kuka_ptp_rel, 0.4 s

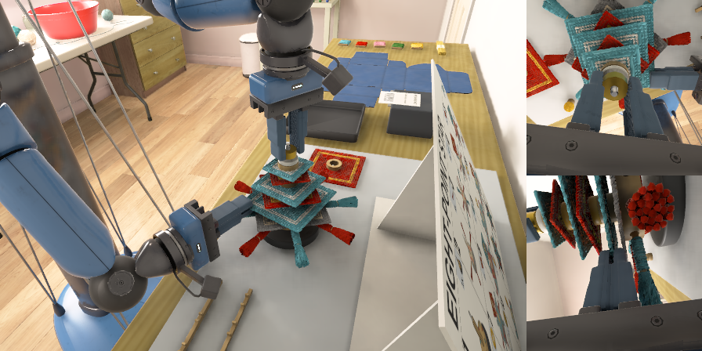R joints 14 8 39 100 -79 135, 470 -93 79, 49 87 0, 0 0 -100, 3. L joints -30 30 71 0 -101 170, 539 -52 182, 0 0 -100, -65 -76 0, 25. Torso joints 816. Base. Camera 665 -502 473, -28 75 -59, 95 31 -6

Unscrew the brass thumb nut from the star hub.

R: PTP_REL {A1 0.01, A2 0.36, A3 -0.65, A4 0.03, A5 -0.04, A6 -0.21}
R: GRIP(0.3)
L: PTP_REL {A1 0.01, A2 0.20, A3 -1.34, A4 0.01, A5 1.06, A6 0.16}
L: GRIP(38.0)
